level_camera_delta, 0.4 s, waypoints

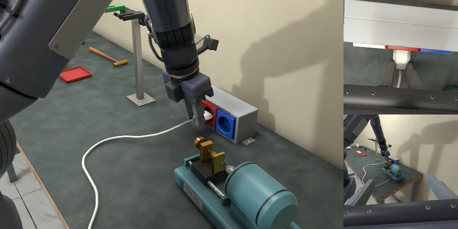R 99 179 -47, 13 12 98, 98 -15 -11, 110. L 51 408 689, 22 96 16, 58 0 -81, 23. Camera 453, 0 50 86, 100 1 0

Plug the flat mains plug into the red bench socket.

R500500500500500500500 L509500506501500499477
